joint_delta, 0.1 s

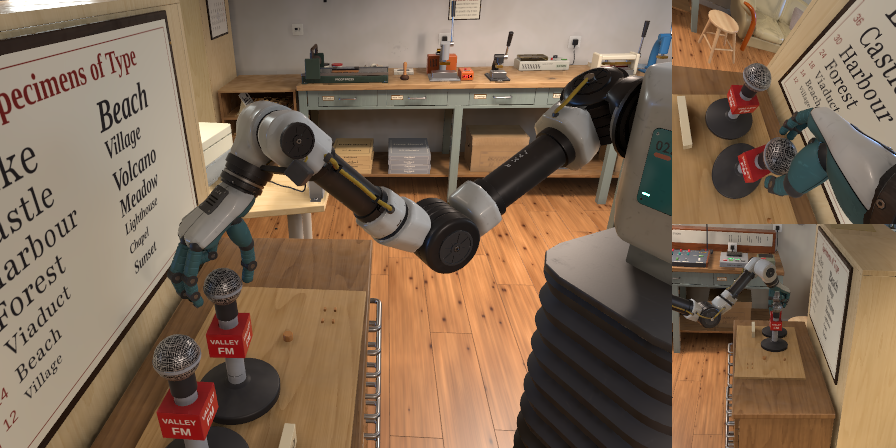R joints 55 2 80 9 -99 -11, 638 -219 215, 0 -1 -100, 97 24 -1, 63, tips 15 8 124, 24 86 125, 7 86 125, -10 40 65, -22 39 58. Torso joints 433. Base. Camera 717 385 597, -35 -82 -45, -92 40 -3

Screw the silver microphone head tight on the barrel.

R556560406726459258491t500505500i500495500m500496500r500500500l500499502 B500500500
